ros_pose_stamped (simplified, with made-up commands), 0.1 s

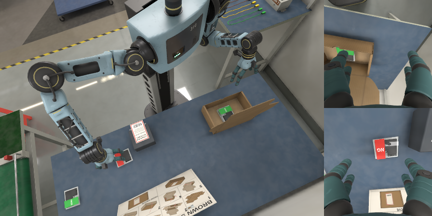R 194 -563 933, 0 0 -100, 39 92 0, 104, tips 19 -60 131, 19 60 131, -19 60 131, -19 -60 131. L 342 256 966, 27 -4 -96, 18 98 1, 112, tips 19 66 132, 19 -66 131, -19 -66 131, -19 66 131. Base. Camera 483 -400 1811, -34 22 -92, 67 74 -7
right_pose: {position: {x: 0.1940, y: -0.5629, z: 0.9333}, orientation: {x: 0.197, y: 0.980, z: -0.001, w: 0.001}}
right_gripper: {position: 0.1040}
right_thumb: {thumb_x: 0.0186, thumb_y: -0.0597, thumb_z: 0.1313}
right_index: {index_x: 0.0186, index_y: 0.0605, index_z: 0.1313}
right_middle: {middle_x: -0.0186, middle_y: 0.0597, middle_z: 0.1315}
right_ring: {ring_x: -0.0186, ring_y: -0.0602, ring_z: 0.1313}
left_pose: {position: {x: 0.3415, y: 0.2558, z: 0.9663}, orientation: {x: 0.089, y: 0.987, z: -0.006, w: 0.135}}
left_gripper: {position: 0.1117}
left_thumb: {thumb_x: 0.0185, thumb_y: 0.0663, thumb_z: 0.1316}
left_index: {index_x: 0.0186, index_y: -0.0663, index_z: 0.1310}
left_middle: {middle_x: -0.0186, middle_y: -0.0661, middle_z: 0.1308}
left_ring: {ring_x: -0.0186, ring_y: 0.0664, ring_z: 0.1310}
base: {forward: 0.0000, left: 0.0000, turn_left: 0.000}

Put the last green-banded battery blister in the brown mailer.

right_pose: {position: {x: 0.1943, y: -0.5610, z: 0.9343}, orientation: {x: 0.197, y: 0.980, z: -0.002, w: 0.001}}
right_gripper: {position: 0.1038}
right_index: {index_x: 0.0186, index_y: 0.0604, index_z: 0.1314}
right_ring: {ring_x: -0.0186, ring_y: -0.0596, ring_z: 0.1314}
left_pose: {position: {x: 0.3418, y: 0.2577, z: 0.9657}, orientation: {x: 0.089, y: 0.987, z: -0.006, w: 0.135}}
left_index: {index_x: 0.0186, index_y: -0.0662, index_z: 0.1311}
left_middle: {middle_x: -0.0186, middle_y: -0.0657, middle_z: 0.1307}
left_ring: {ring_x: -0.0186, ring_y: 0.0663, ring_z: 0.1311}
base: {forward: -0.0076, left: -0.0213, turn_left: 0.001}
